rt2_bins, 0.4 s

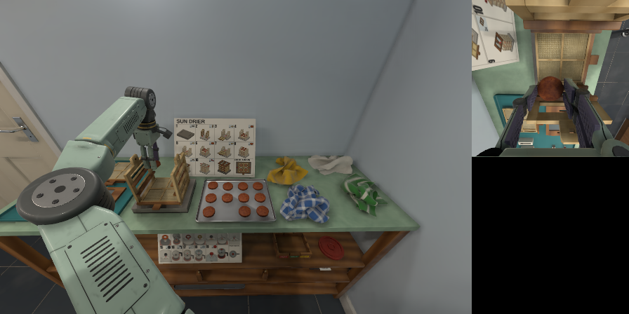R 782 324 177, 0 12 -99, -100 1 1, 47. Base. Camera 245 -2 541, 84 -2 -55, -2 -100 0

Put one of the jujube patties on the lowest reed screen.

0 129 130 67 128 128 128 160 128 128 128
